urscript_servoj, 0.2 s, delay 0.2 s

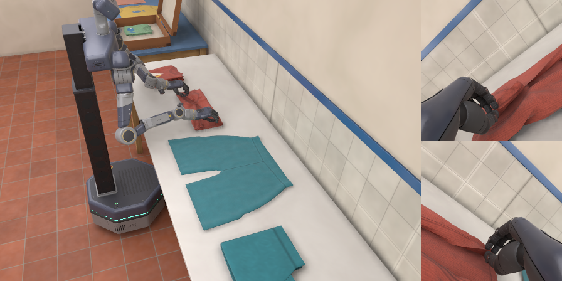R joints 98 31 -110 101 -14 -21 44, 544 -268 30, 61 0 -79, 79 0 61, 1, tips 16 42 122, 21 57 125, 4 57 125, -13 54 122, -28 57 110. L joints 39 39 -113 109 -33 -82 85, 462 32 39, 52 0 -85, -85 1 -52, 0, tips 16 -43 122, 21 -57 124, 4 -56 124, -13 -55 122, -28 -57 110. Torso joints 542. Base. Camera -56 -1881 1226, 27 74 -62, 94 -33 1
servoj([1.7136, 0.5407, -1.9141, 1.7697, -0.2372, -0.3655, 0.7759]) # right
rq_move(253) # right
set_thumb([0.016, 0.042, 0.122]) # right
set_index([0.021, 0.057, 0.125]) # right
set_middle([0.004, 0.057, 0.125]) # right
set_ring([-0.013, 0.054, 0.122]) # right
set_little([-0.028, 0.057, 0.110]) # right
servoj([0.6797, 0.6791, -1.9738, 1.9068, -0.5687, -1.4235, 1.4827]) # left
rq_move(255) # left
set_thumb([0.016, -0.043, 0.122]) # left
set_index([0.021, -0.057, 0.124]) # left
set_middle([0.004, -0.056, 0.124]) # left
set_ring([-0.013, -0.055, 0.122]) # left
set_little([-0.028, -0.057, 0.110]) # left
set_torso([0.542])
set_base([0.000, 0.000, 0.0000])

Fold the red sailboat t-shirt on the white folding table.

servoj([1.6544, 0.5890, -1.8883, 1.7845, -0.1882, -0.4261, 0.7883]) # right
rq_move(199) # right
set_thumb([0.015, 0.029, 0.124]) # right
set_index([0.021, 0.064, 0.125]) # right
set_middle([0.004, 0.065, 0.125]) # right
set_ring([-0.013, 0.065, 0.122]) # right
set_little([-0.028, 0.066, 0.110]) # right
servoj([0.6659, 0.6787, -1.9337, 1.9151, -0.5163, -1.4275, 1.4443]) # left
rq_move(200) # left
set_thumb([0.015, -0.029, 0.125]) # left
set_index([0.021, -0.065, 0.125]) # left
set_middle([0.004, -0.065, 0.125]) # left
set_ring([-0.013, -0.065, 0.122]) # left
set_little([-0.027, -0.067, 0.110]) # left
set_base([0.000, 0.000, 0.0001])
